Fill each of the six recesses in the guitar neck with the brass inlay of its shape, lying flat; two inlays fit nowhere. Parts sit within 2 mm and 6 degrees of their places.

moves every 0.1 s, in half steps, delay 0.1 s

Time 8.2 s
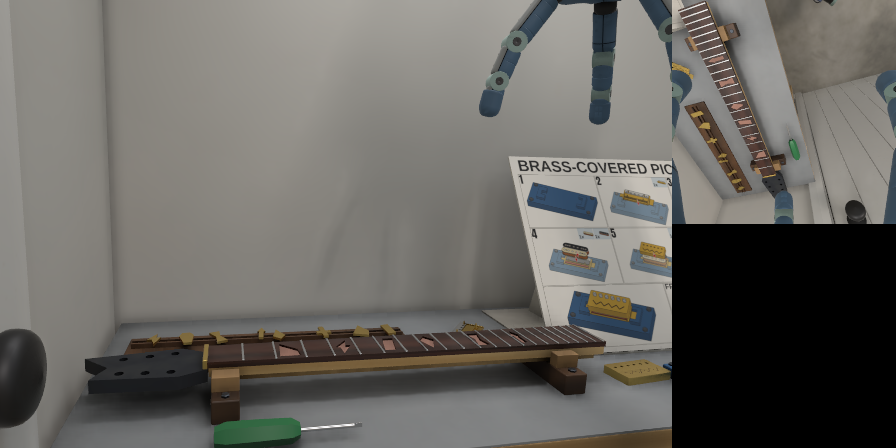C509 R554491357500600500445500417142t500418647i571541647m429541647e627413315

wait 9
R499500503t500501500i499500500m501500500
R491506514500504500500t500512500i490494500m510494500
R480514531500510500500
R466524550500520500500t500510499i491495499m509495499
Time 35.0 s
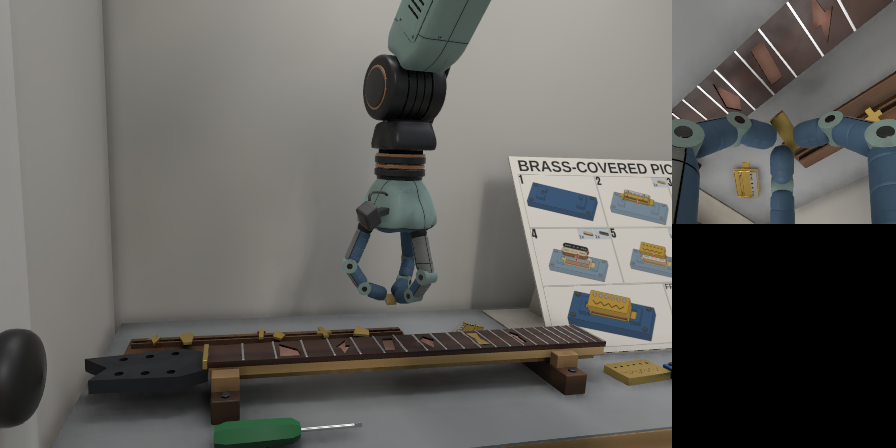C509 R519548395500600501447500584013t500485632i514508633m489505633e545427339

R497508471498504501500
R499506486
hold
hold
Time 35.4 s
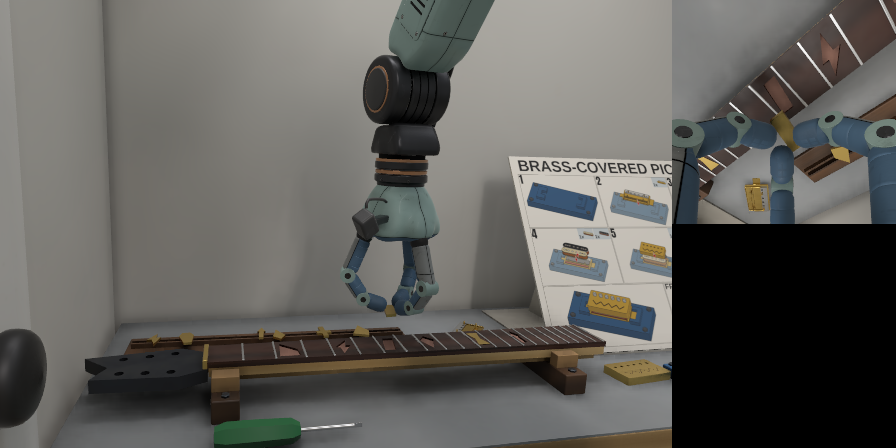C509 R518549390500600500449500586013t500485632i514508633m489505633e545425336

R500500500
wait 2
R499508492
R500518483
R499524481
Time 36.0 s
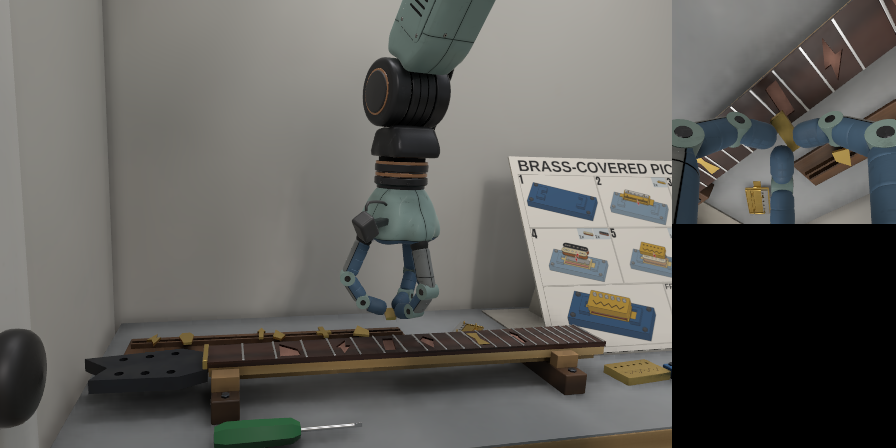C509 R518551389500600500449500586013t500485632i514508633m489505633e545425336

R499526486
R499524492
R499516498
R500510500
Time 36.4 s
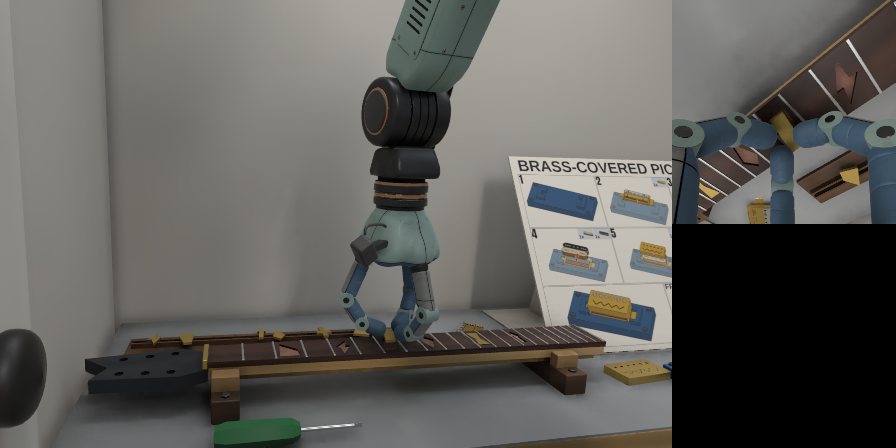C509 R518556386500600500449500586013t500485632i514508633m489505633e543426337

R500508500
R500506500
hold
hold
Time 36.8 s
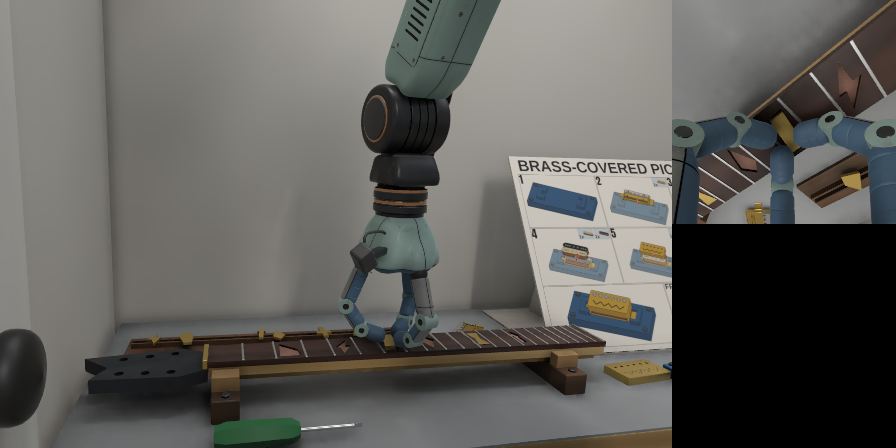C509 R518557386500600500449500586013t500485632i514508633m489505633e543427339

hold
R502500499
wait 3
Rm501501499
Rt500498500i500500499m498503500
Rt500496500i503501499m495505500
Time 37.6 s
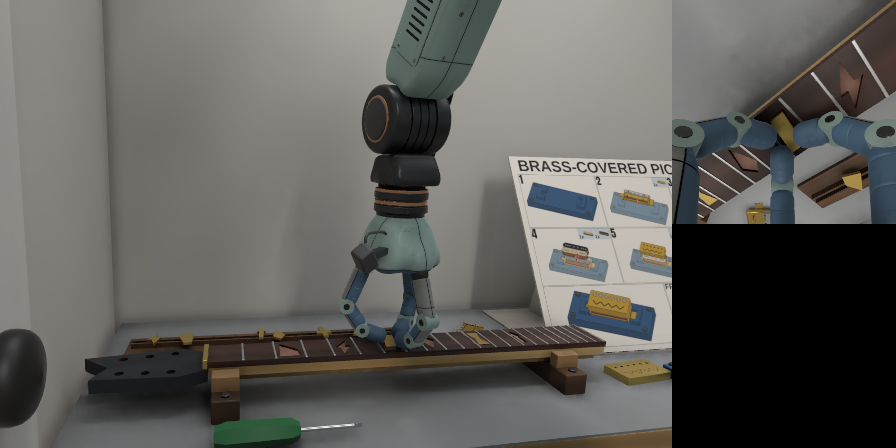C509 R518557386500600500449500586013t500485632i514508633m489505633e543427339

Rt500495500i504502499m494505500
hold
hold
hold
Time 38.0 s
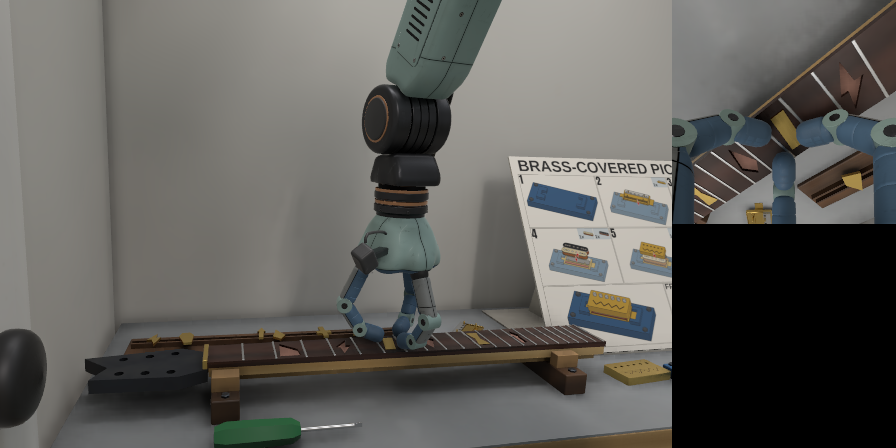C509 R518557386500600500449500586023t500480632i517510632m484509632e543427339

hold
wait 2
R498486505500502500500
R496472517500506500500
R491464538502512499500
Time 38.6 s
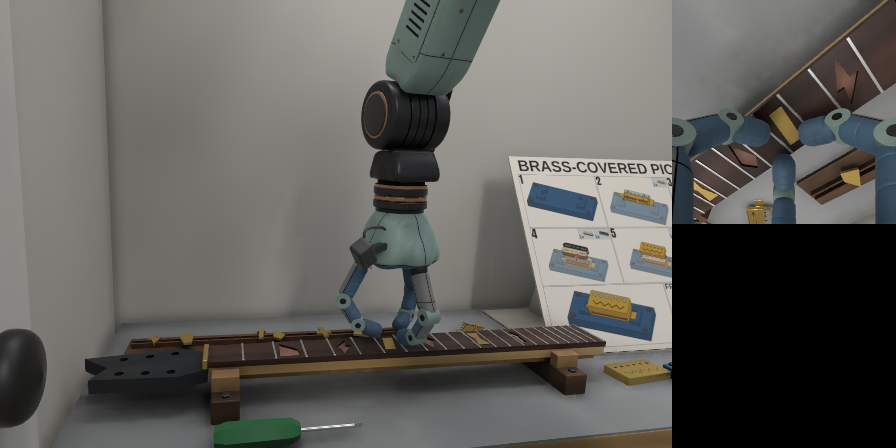C509 R518555387500600500450500586024t500480632i518510632m483510632e543427338

R486466557500518500500
R482482576500524500500
R479502583500528500500
R479522579500528500500
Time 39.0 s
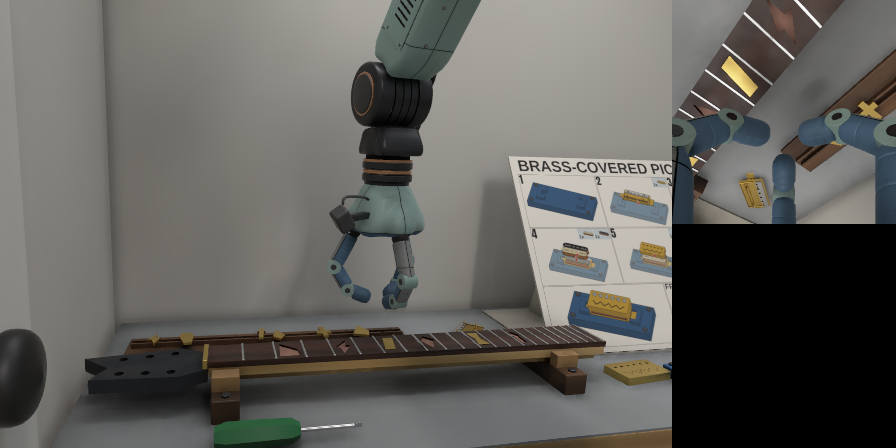C509 R515550400500600500463500593024t500480632i518510632m483510632e543428341

R484536569502524499500
R489540549502518499500
R491540531503512501500
R495532519501506502500
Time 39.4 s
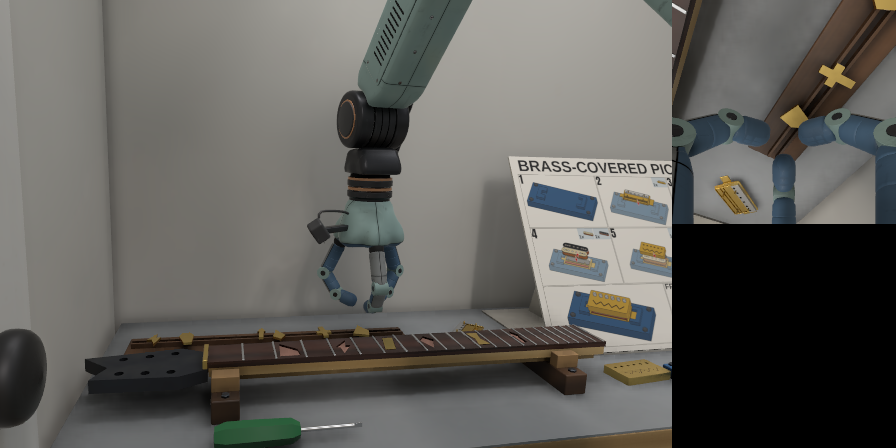C509 R511557414500600499479501598024t500480632i518510632m483510632e539438353

R497524510500504500500
R500512504
hold
hold
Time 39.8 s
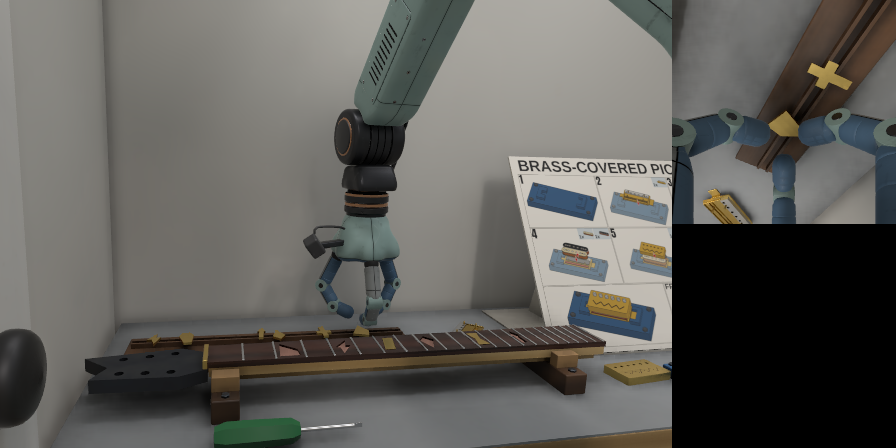C509 R511561416500600500482500598024t500480632i518510632m483510632e537442357

hold
R502510499
R503520501
R503518501
R500512500
